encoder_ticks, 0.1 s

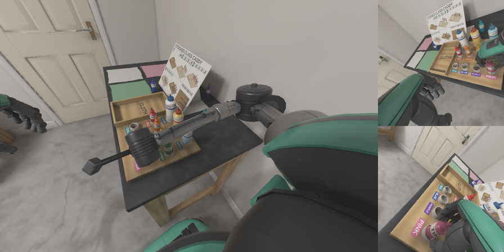R joints 79 42 -90 134 32 -96 94, 400 -70 75, 4 -4 -100, 100 -9 4, 42, tips 15 18 125, 21 75 126, 4 76 126, -13 76 122, -28 78 109. L joints 73 57 -46 120 82 -80 11, 462 140 246, 1 0 -100, -71 70 -1, 42, tips 15 -18 125, 22 -75 126, 4 -75 125, -12 -75 122, -28 -78 109. Torso joints 250. Base. Head -35 40. Camera 121 -48 485, 55 -43 -71, -56 -82 7
2942,2531,1019,3570,2418,958,3113,42,15,18,125,21,75,126,4,76,126,-13,76,122,-28,78,109,2876,2701,1520,3408,2981,1143,2176,42,15,-18,125,22,-75,126,4,-75,125,-12,-75,122,-28,-78,109,250,0,0,2048,1655,2504

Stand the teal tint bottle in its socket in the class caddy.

2948,2531,1030,3574,2431,950,3109,46,15,15,125,21,78,126,4,79,126,-13,80,122,-28,82,109,2876,2701,1520,3408,2982,1143,2176,42,15,-19,125,22,-76,126,4,-75,125,-12,-75,122,-28,-78,109,250,0,0,2048,1655,2504
